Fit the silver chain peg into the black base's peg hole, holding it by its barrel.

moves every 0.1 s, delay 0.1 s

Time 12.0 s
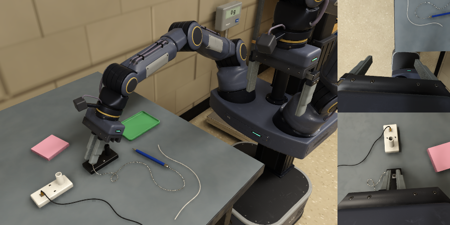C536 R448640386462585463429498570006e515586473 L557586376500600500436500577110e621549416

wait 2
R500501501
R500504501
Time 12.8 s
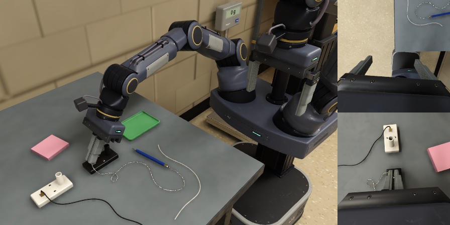C536 R448640386462585463429498570003e515586473 L557586376500600500436500577110e621549416

R500514501
R501512501
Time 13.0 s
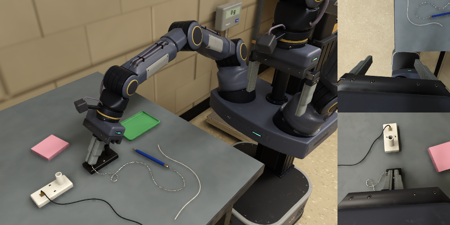C536 R448641386462584463429498570003e515586473 L557586376500600500436500577110e621549416

R501515501
R501517501
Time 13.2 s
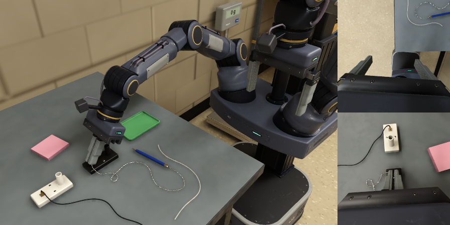C536 R448641386461584462429498570003e515586473 L557586376500600500436500577110e621549416

R501518501
R501519501
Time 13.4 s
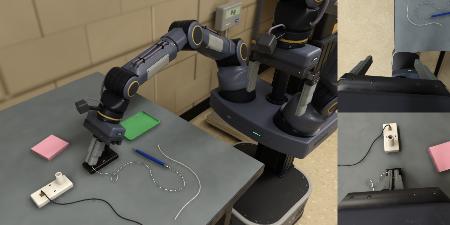C536 R448642386461584462429498570004e515586473 L557586376500600500436500577110e621549416

R501521501
R500500501500500499500
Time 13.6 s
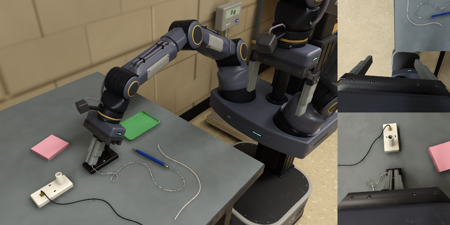C536 R448642386461584462429499570004e514586473 L557586376500600500436500577110e621549416

R500500501501500499500
hold
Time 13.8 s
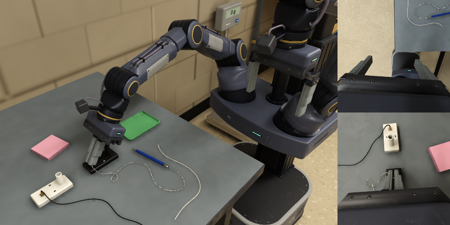C536 R448642386462584462429499570004e515585473 L557586376500600500436500577110e621549416

hold
hold
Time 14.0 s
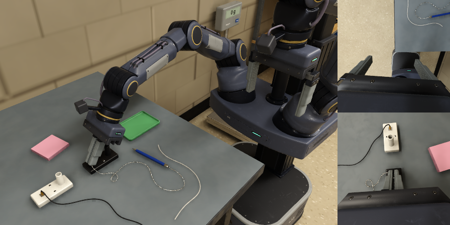C536 R448642386461584462429499570004e515586473 L557586376500600500436500577110e621549416

hold
R501500501501500499513
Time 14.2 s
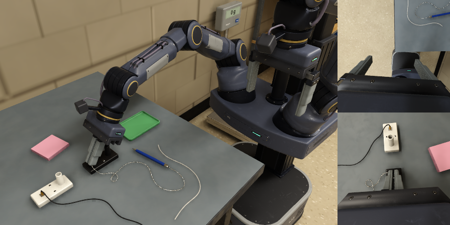C536 R448642386461584462429499570004e515586473 L557586376500600500436500577110e621549416

hold
hold
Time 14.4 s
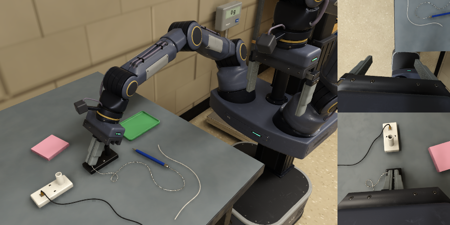C536 R448642386462585463429499570004e514586473 L557586376500600500436500577110e621549416

hold
hold
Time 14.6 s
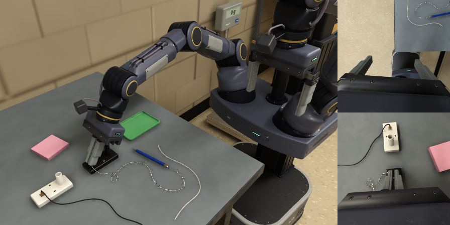C536 R448642386462585463429498570012e514586473 L557586376500600500436500577110e621549416

hold
R501499501
R501495501
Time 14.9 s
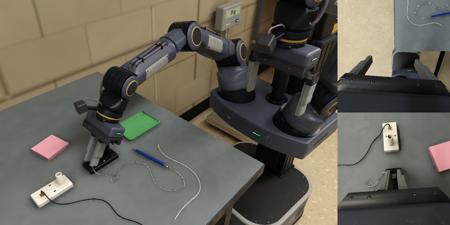C536 R448642386462585463429498570016e514586473 L557586376500600500436500577110e621549416

R502489502500500500506
R504480504
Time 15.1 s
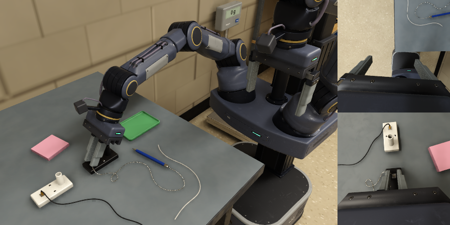C536 R448641386462585463429499570017e515586473 L557586376500600500436500577110e621549416

R507474508500500500516
R512471514
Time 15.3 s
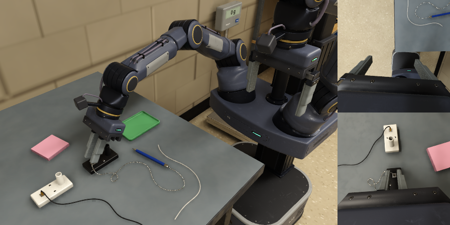C536 R449638386462585463429499570017e515585473 L557586376500600500436500577110e621549416

R517470519
R521472522
